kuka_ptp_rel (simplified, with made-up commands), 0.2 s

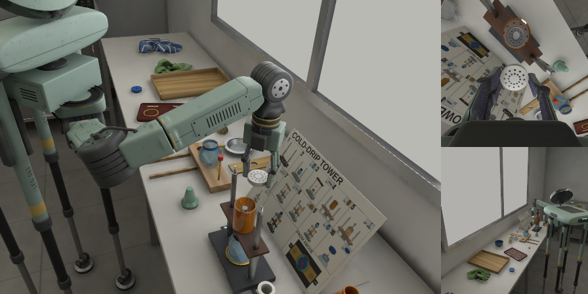R joints 43 108 -72 87 -72 108 -40, 743 28 243, 0 -1 -100, -100 1 0, 52. Torso joints 610. Base. Camera 903 -628 785, -31 76 -57, 92 40 4

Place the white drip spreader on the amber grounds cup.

PTP_REL {A1 4.08, A2 1.73, A3 -2.28, A4 -0.73, A5 1.86, A6 -1.96, A7 -4.96}
GRIP(46.6)
